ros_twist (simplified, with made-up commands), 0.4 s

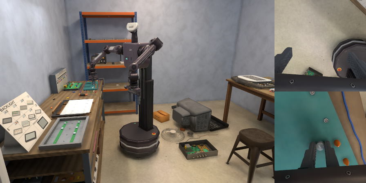R 254 -675 791, 0 0 -100, -62 79 0, 17. L 439 455 897, 0 0 -100, 0 -100 0, 110. Base. Camera 1317 1552 1418, -61 -73 -30, -77 64 -1

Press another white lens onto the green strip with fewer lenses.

right_twist: {linear: {x: 0.044, y: 0.030, z: 0.078}, angular: {x: 0.00, y: -0.01, z: 0.10}}
right_gripper: {position: 0.008}
left_twist: {linear: {x: 0.000, y: 0.000, z: 0.000}, angular: {x: 0.00, y: 0.00, z: 0.00}}
left_gripper: {position: 0.110}
cmd_vel: {linear: {x: 0.000, y: 0.000}, angular: {z: 0.000}}
